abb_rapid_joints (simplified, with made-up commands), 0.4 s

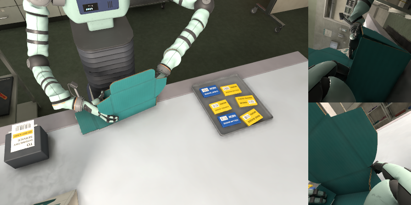R joints 31 24 -14 86 107 -58 39, 543 -63 837, -21 96 -20, 97 19 -13, 81, tips 13 -31 90, 18 110 90, 4 111 91. L joints 68 64 -83 106 24 -5 27, 535 109 810, 48 -24 -84, -18 92 -36, 30, tips 12 -19 104, 18 -63 105, 3 -61 105. Torso joints 195. Base. Camera 1071 -91 1541, -55 23 -81, 34 94 3
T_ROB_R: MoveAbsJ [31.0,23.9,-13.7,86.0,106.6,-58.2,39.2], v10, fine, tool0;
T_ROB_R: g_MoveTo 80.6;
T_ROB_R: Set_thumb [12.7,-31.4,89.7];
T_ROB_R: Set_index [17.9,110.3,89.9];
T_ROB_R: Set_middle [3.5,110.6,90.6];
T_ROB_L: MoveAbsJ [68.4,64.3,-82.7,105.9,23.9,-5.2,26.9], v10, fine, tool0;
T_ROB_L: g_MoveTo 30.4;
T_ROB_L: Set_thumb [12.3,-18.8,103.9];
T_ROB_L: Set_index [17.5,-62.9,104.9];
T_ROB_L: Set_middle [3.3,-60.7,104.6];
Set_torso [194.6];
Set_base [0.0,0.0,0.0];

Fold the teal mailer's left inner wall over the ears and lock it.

T_ROB_R: MoveAbsJ [30.6,23.3,-13.3,85.6,107.2,-58.3,37.4], v10, fine, tool0;
T_ROB_R: g_MoveTo 80.0;
T_ROB_R: Set_thumb [1.7,-32.0,87.7];
T_ROB_R: Set_index [17.4,109.4,90.5];
T_ROB_R: Set_middle [3.5,110.4,90.7];
T_ROB_L: MoveAbsJ [83.2,62.5,-97.2,107.3,32.6,-14.5,29.4], v150, fine, tool0;
T_ROB_L: g_MoveTo 6.5;
T_ROB_L: Set_thumb [13.6,-30.1,101.4];
T_ROB_L: Set_index [17.5,-55.3,103.4];
T_ROB_L: Set_middle [3.6,-53.6,103.4];
Set_base [-0.1,0.1,0.0];
